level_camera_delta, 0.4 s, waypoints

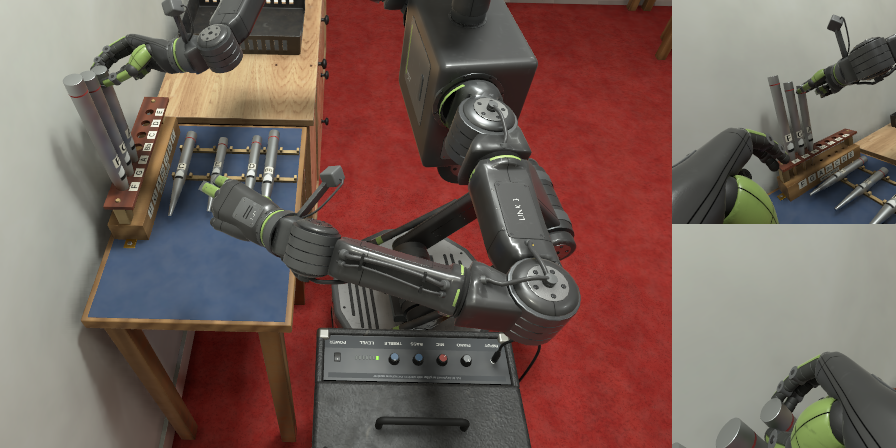R -411 601 811, -80 34 -49, -53 0 85, 21, tips 15 28 124, 24 64 125, 6 64 125, -10 43 56, -22 42 51. L -147 667 570, -21 76 61, 85 45 -27, 69, tips 15 -5 124, 24 -88 126, 6 -89 125, -10 -40 66, -21 -39 60. Base. Camera 1717, 1 79 62, 100 -1 0

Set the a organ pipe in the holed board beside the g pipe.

R498504498500500500485t501507498i500497499m499496498r500500500l501498501 L500500500500500500501t500500500m500500500r500500500l500500500 B500500500
